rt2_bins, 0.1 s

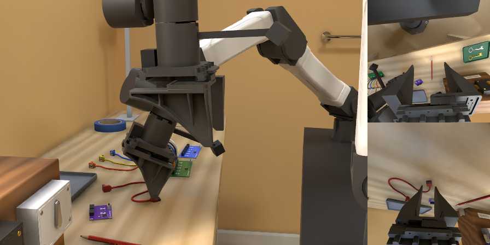R 445 89 22, 37 19 -91, -47 89 0, 29. L 286 271 198, -4 -5 -100, -3 100 -5, 75. Camera 173 791 322, 28 -94 -21, -96 -29 0

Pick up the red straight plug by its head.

0 128 129 125 128 128 117 155 128 128 128 128 128 128 0
